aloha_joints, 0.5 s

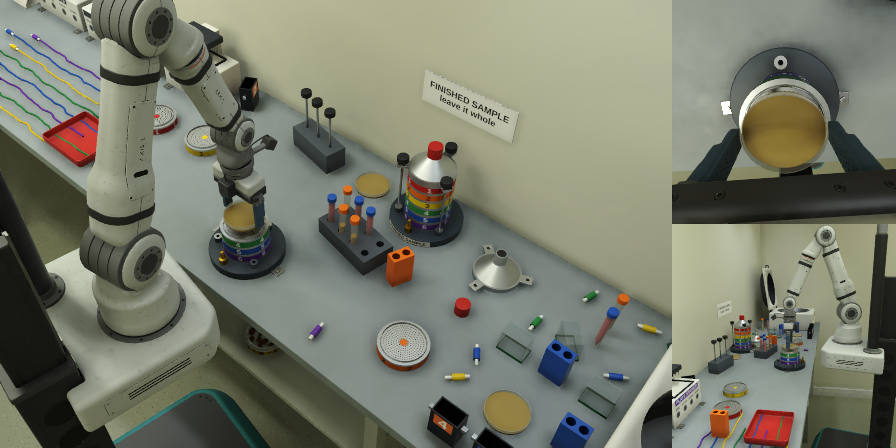R joints -20 15 143 0 22 9, 357 108 126, 0 0 -100, 19 -98 0, 88. Torso joints 531. Base. Camera -146 -852 1203, 43 54 -72, 79 -62 0
[-0.347, 0.260, 2.492, 0.008, 0.384, 0.149, 0.80, 0.531, 0.000, 0.000, 0.000]

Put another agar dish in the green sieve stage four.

[-0.345, 0.315, 2.501, 0.010, 0.319, 0.144, 0.77, 0.531, 0.000, 0.000, 0.000]
